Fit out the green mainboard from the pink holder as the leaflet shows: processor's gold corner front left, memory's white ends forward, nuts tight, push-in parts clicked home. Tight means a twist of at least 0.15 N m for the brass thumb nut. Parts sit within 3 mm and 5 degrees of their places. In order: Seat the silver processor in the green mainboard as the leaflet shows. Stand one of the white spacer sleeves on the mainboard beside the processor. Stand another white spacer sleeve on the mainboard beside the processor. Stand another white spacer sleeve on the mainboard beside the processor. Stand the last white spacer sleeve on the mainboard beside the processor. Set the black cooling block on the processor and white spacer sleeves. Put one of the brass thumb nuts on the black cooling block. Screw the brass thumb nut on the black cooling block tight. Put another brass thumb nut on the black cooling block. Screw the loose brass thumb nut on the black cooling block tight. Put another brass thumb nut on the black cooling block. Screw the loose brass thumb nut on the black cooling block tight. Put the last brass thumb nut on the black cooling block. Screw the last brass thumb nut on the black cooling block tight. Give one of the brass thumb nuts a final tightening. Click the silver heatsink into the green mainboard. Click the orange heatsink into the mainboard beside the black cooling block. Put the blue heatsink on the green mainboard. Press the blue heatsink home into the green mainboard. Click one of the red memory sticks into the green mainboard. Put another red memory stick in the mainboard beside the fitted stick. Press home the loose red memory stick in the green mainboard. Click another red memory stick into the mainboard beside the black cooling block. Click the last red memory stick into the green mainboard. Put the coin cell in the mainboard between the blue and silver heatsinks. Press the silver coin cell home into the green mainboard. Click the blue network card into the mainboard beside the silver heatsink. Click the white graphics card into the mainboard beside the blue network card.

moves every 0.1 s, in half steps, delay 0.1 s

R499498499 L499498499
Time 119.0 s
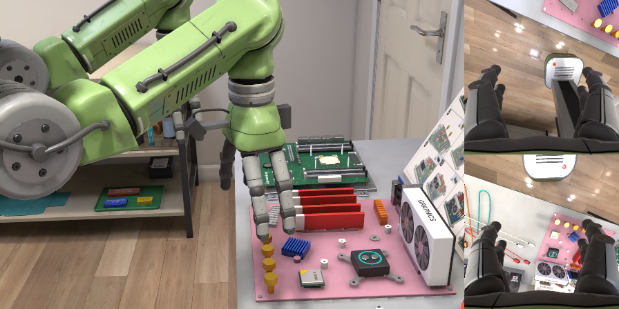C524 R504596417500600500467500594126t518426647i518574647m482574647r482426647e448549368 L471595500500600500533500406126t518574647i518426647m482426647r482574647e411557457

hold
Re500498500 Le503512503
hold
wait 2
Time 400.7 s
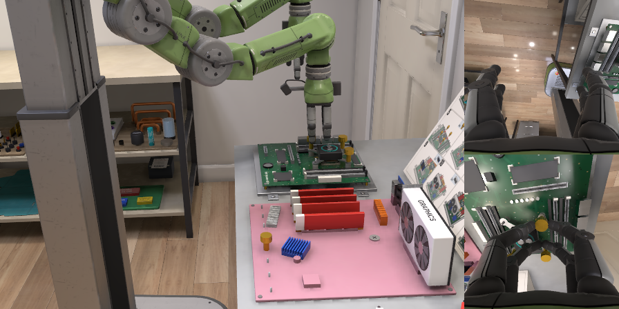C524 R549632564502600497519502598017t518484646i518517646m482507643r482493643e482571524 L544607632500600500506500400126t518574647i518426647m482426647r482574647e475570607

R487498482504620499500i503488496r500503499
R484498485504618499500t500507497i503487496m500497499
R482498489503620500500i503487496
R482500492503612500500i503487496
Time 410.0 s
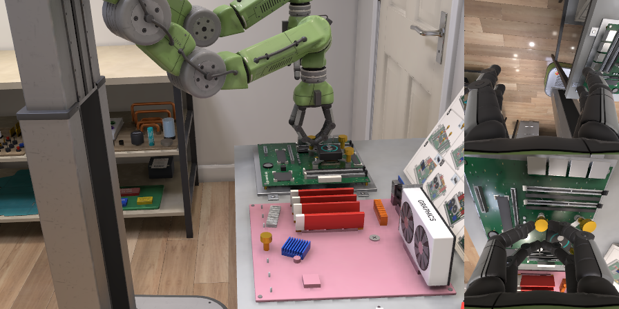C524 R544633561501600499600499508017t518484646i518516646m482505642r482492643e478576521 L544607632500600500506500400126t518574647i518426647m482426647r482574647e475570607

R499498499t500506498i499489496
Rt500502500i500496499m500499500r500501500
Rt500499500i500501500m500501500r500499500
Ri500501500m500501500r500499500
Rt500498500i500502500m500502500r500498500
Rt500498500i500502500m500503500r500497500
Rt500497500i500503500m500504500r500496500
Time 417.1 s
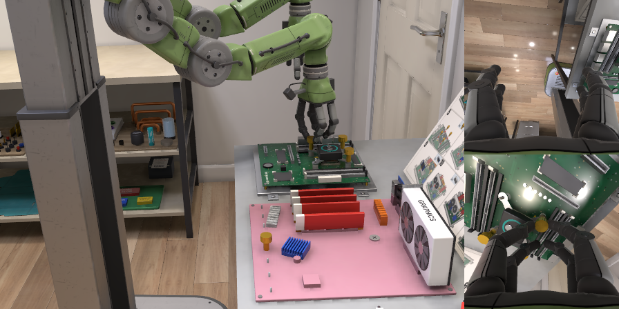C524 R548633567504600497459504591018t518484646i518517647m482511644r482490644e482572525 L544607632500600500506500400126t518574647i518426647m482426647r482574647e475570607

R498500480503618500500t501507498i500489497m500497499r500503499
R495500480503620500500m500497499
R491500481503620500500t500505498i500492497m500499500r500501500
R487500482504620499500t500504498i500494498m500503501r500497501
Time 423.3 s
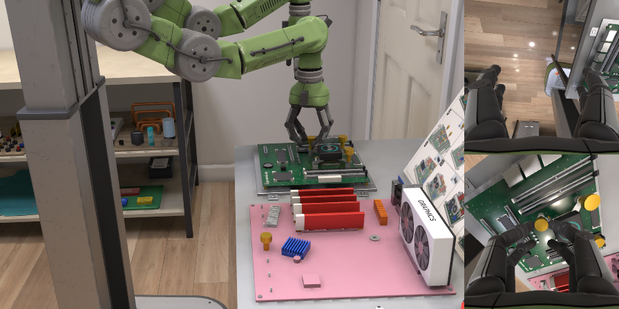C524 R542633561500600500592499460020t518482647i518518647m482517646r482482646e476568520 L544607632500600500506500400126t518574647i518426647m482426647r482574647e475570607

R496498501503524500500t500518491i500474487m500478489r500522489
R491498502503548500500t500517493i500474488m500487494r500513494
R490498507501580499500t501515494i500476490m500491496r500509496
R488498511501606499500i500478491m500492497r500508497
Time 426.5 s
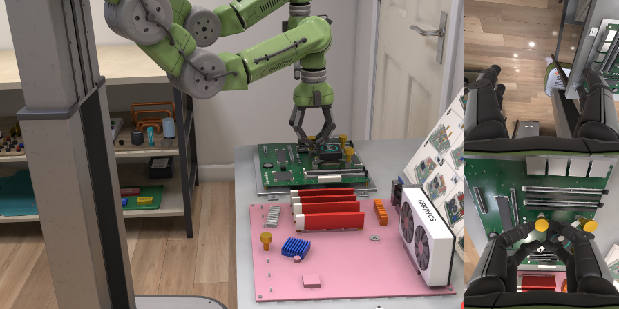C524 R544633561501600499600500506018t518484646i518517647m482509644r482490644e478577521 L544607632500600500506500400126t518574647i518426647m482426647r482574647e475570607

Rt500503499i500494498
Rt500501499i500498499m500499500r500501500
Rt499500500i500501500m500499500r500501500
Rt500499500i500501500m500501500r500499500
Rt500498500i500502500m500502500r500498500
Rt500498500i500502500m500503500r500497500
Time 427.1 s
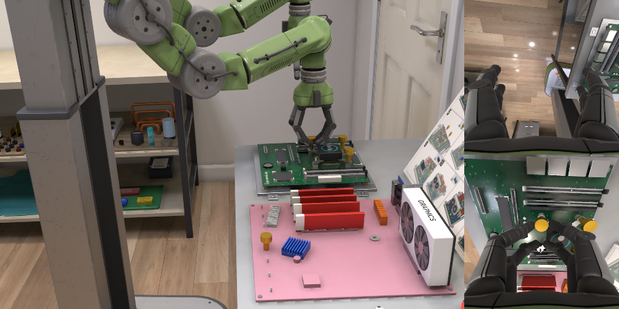C524 R544633561500600499600500506021t518482647i518519647m482510644r482489644e478577521 L544607632500600500506500400126t518574647i518426647m482426647r482574647e475570607

Rt500496500i500504500m500507501r500494501
Ri500503500m500508502r500493502
Rm500508502r500493502
hold
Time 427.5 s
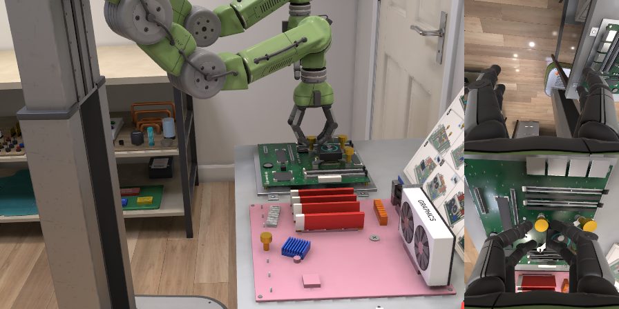C524 R544633561500600499600500506028t518478647i518522647m482517645r482482645e478577521 L544607632500600500506500400126t518574647i518426647m482426647r482574647e475570607

R499500499500496500500m500504501r500497501
R501500499500476500500r500498501
R506498500500450500500
R508494503499420501500r500499500
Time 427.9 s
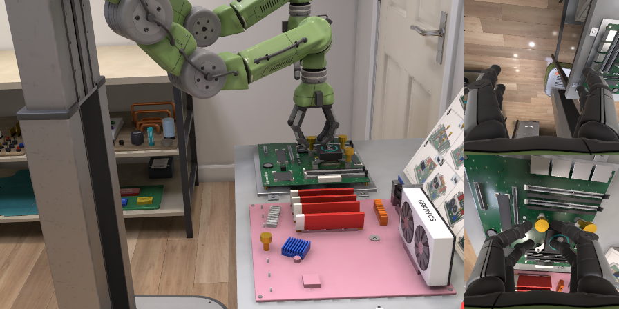C524 R545633561500600499597500524029t518478647i518523647m482522646r482478647e479576521 L544607632500600500506500400126t518574647i518426647m482426647r482574647e475570607

R511492506497396500500
R512492510497384500500
R511496512497380500500
R506498516497380500500
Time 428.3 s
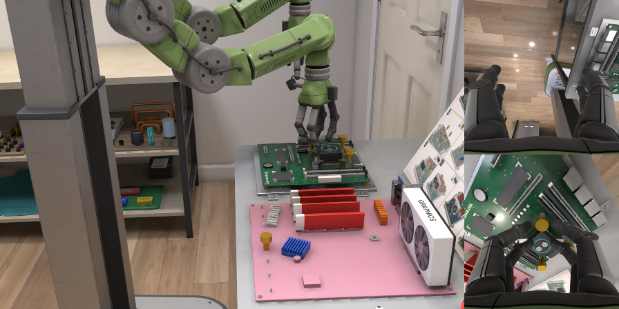C524 R548632563502600497552501585029t518478647i518523647m482522646r482478647e481574523 L544607632500600500506500400126t518574647i518426647m482426647r482574647e475570607

R502498517497380500500
R498498515497380500500
R495498515497380500500
R489500515497380500500
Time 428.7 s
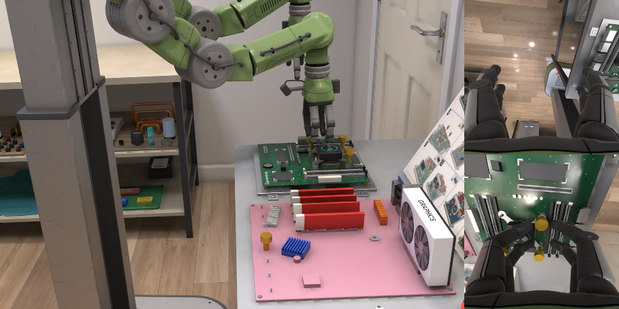C524 R548632567504600497469504595029t518478647i518523647m482522646r482478647e482572525 L544607632500600500506500400126t518574647i518426647m482426647r482574647e475570607

R488498514497380500500
R484500509496380501500
R481498506496380501500
R480500505499380501500
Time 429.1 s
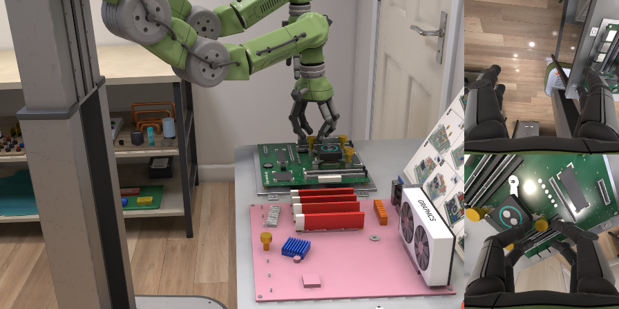C524 R546632569504600498413505548029t518478647i518523647m482522646r482478647e480572525 L544607632500600500506500400126t518574647i518426647m482426647r482574647e475570607

R482498501499378501500
R482498495497380500500
R481500491497380500500
R482500489497380500500e488492490 Le501502501
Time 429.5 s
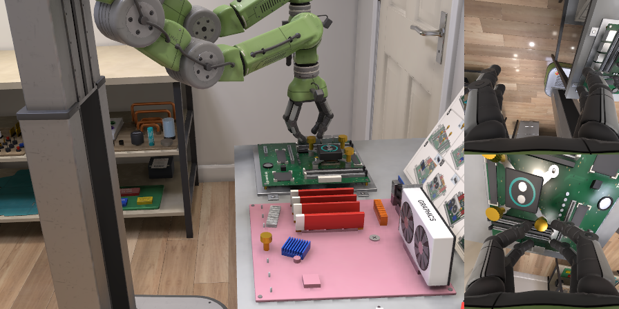C524 R542632569504600501406504465029t518478647i518523647m482522646r482478647e477572524 L544607632500600500506500400126t518574647i518426647m482426647r482574647e475570607

R485500487497380500500
R488498484497380500500
R491500481496380501500
R495498480496380501500
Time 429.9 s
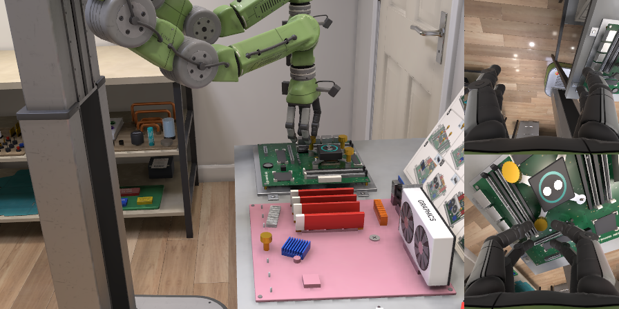C524 R540632567503600502465503406029t518478647i518523647m482522646r482478647e475571521 L544607632500600500506500400126t518574647i518426647m482426647r482574647e475570607

R500498479497380500500
R504500480499380501500
R506500483497380500500
R509502486497380500500
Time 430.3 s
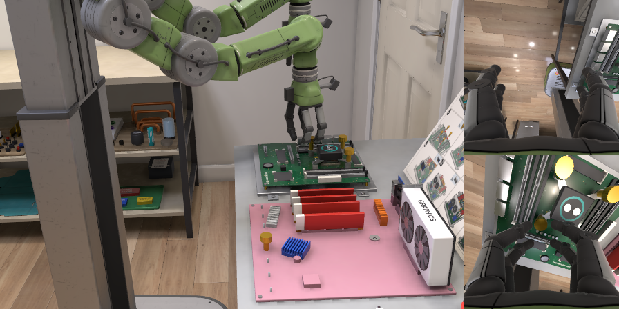C524 R540632563501600501558500418029t518478647i518523647m482522646r482478647e475569519 L544607632500600500506500400126t518574647i518426647m482426647r482574647e475570607

R510502488497388500500
R509500492497428500500
hold
R497498497500494500500
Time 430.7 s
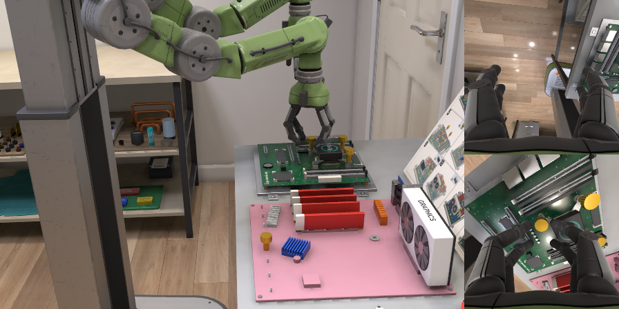C524 R542633561501600500591499459029t518478647i518523647m482522646r482478647e476567520 L544607632500600500506500400126t518574647i518426647m482426647r482574647e475570607

R497498497
hold
Rt501503500i500496500m500498500r500503500
Rt501505500i500494500m500495500r500505500
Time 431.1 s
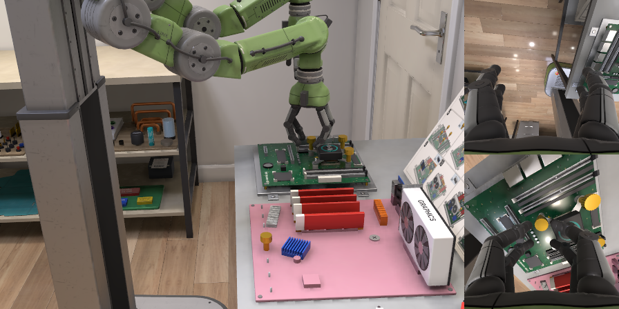C524 R542633561500600500592500460029t518478647i518523647m482522646r482478647e476567520 L544607632500600500506500400126t518574647i518426647m482426647r482574647e475570607

Rt500505500r500505500
Rt500505500i500494500m500495500r500505500
Rt499500500i500499500m500495500r500505500
Rm500495500r500505500
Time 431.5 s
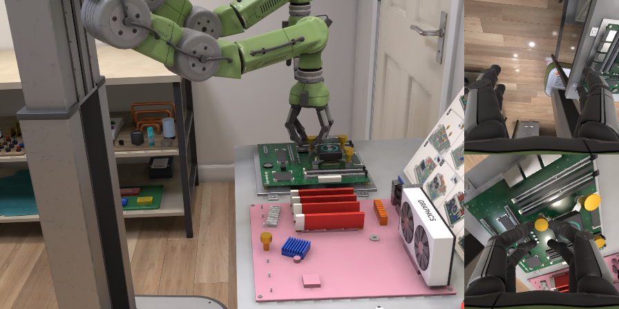C524 R542633561500600500592500460020t518482647i518518648m482516647r482485647e476567520 L544607632500600500506500400126t518574647i518426647m482426647r482574647e475570607

Ri500499499m500495500r500505500
Rm500495500r500505500
Rt501500500m500495500r500505500
Rm500495500r500505500
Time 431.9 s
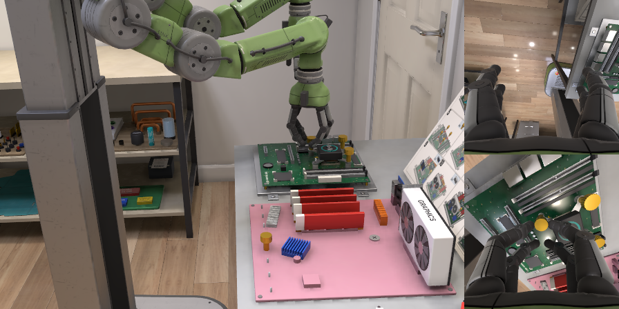C524 R542633561500600500592500460021t518482647i518518647m482510647r482490647e476567520 L544607632500600500506500400126t518574647i518426647m482426647r482574647e475570607

Rm500495500r500505500
Rt500502499i500497499m500499499r500502499
Rt500514495i500481492m500483491r500517491
Rt500523489i500468483m500471481r500529481
R497498500500504500500t500518492i500473487m500476486r500524486
R496498501500526500500t500518492i500472487m500476486r500524486
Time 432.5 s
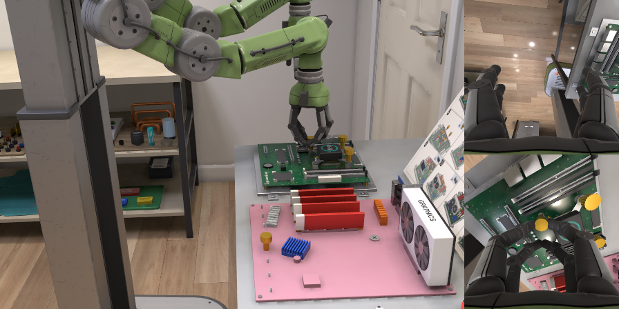C524 R542633561500600500592500460016t519484646i518516646m482505645r482495645e476567520 L544607632500600500506500400126t518574647i518426647m482426647r482574647e475570607

R493498504501552499500t500518492i500472486m500475486r500525485
R488498508503584497500t500519491i500471486m500475485r500526484
R487498512504608499500t500521490i500469484m500472483r500528482
R489498515504620499500t500524488i500465480m500469479r500532479
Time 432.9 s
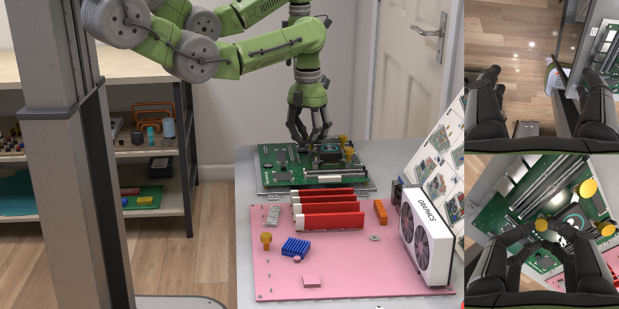C524 R541633562501600500572500431016t518484646i518516646m482505645r482495645e475568520 L544607632500600500506500400126t518574647i518426647m482426647r482574647e475570607

R494498517503622500500t500527486i500461477m500465476r500535475
R496498517503622500500t500530483i500458473m500463471r500538471
R501498516504624499500m500462471r500538470
R505498514503624497500
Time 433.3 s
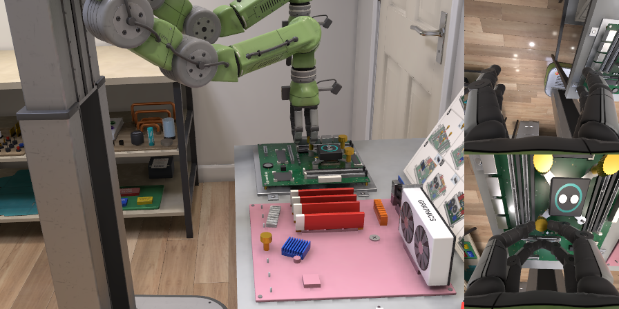C524 R539633566502600501484502401015t518484646i518515646m482505645r482496645e475571521 L544607632500600500506500400126t518574647i518426647m482426647r482574647e475570607

R508498514503624497500
R512498510504624499500
R514498506504624499500
R517498504504624499500
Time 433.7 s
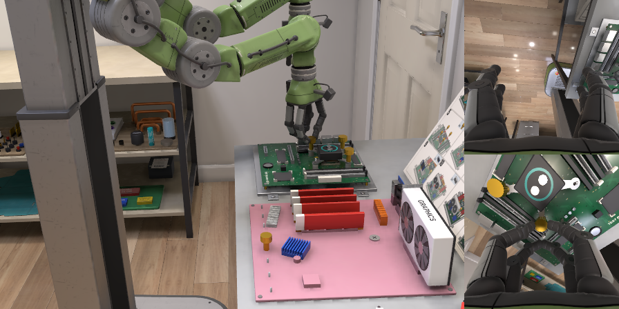C524 R541633569504600501420504441015t518484646i518515646m482505645r482496645e476572523 L544607632500600500506500400126t518574647i518426647m482426647r482574647e475570607

R516498499501622499500
R516498494501622499500
R516498491504624499500
R515496486504626499500
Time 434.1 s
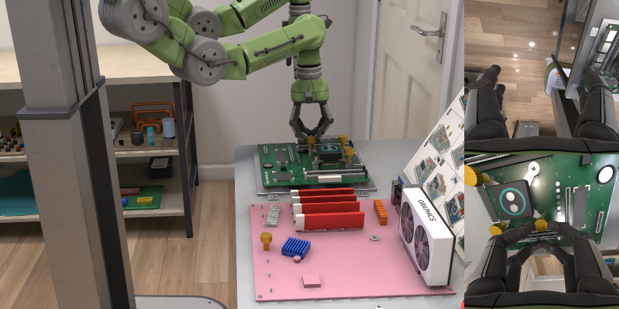C524 R545633570504600499403504523015t517484646i518515646m482505645r482496645e480571525 L544607633500600500506500400126t518574647i518426647m482426647r482574647e475570607

R512496484503624497500
R507498480501624499500
R505498479503624500500t502530483i499458473
R501498477503624500500i499458473
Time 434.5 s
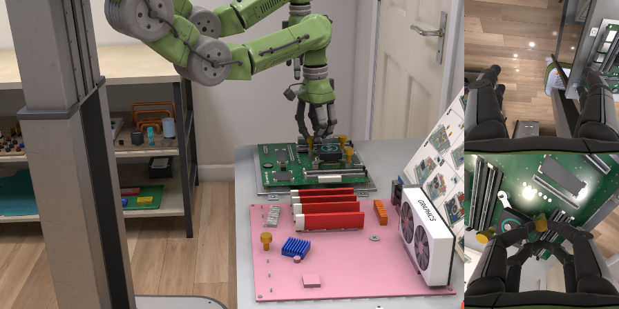C524 R548633567504600498457504590015t517484646i518515646m482505645r482496645e482571525 L544607632500600500506500400126t518574647i518426647m482426647r482574647e475570607

R495498477503624500500i498458473
R491498478503626500500i498458473
R487498480503624500500i498458473
R484498482501624499500i498458473
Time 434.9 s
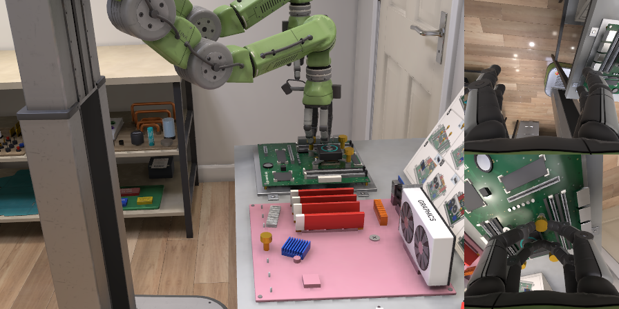C524 R548633563502600498542501591015t517485646i518515646m482505645r482496645e482573523 L544607632500600500506500400126t518574647i518426647m482426647r482574647e475570607

R484498485501616499500i498458473
R485498492503576500500i498458472
R489498502503532500500i498459473
Ri498459473
